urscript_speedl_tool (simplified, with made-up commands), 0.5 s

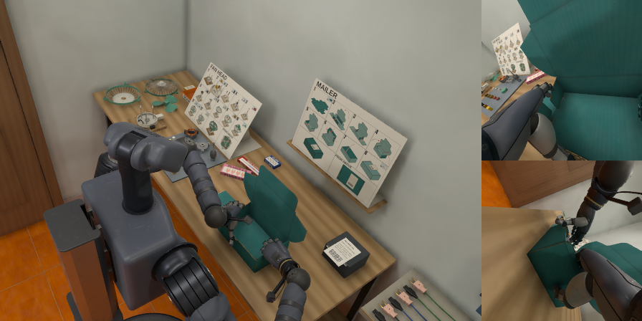R 226 1176 836, 17 78 60, -71 -32 63, 21, tips 14 32 123, 21 69 125, 4 67 125, -12 68 122, -27 66 110. L 97 1160 940, 24 97 4, -22 9 -97, 96, tips 15 36 106, 21 -133 105, 1 -127 110, -13 -132 104, -31 -125 83. Base. Camera 1211, 6 66 75, 100 -9 0

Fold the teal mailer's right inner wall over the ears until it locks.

right: speedl(in_tool([0.024, -0.013, 0.035, 0.00, 0.00, 0.00]), a=5)
right: rq_move(255)
right: set_thumb([0.002, 0.010, -0.003])
right: set_index([0.000, -0.005, -0.002])
right: set_middle([0.000, -0.004, -0.001])
right: set_ring([0.000, -0.002, -0.001])
right: set_little([0.000, -0.005, 0.000])
left: speedl(in_tool([0.000, 0.000, 0.000, 0.00, 0.00, 0.00]), a=5)
left: rq_move(0)
left: set_thumb([0.000, 0.000, 0.000])
left: set_index([-0.001, 0.004, 0.002])
left: set_middle([0.003, 0.001, 0.000])
left: set_ring([0.000, 0.000, 0.000])
left: set_little([0.000, 0.000, 0.000])
set_base([0.000, 0.000, 0.000])
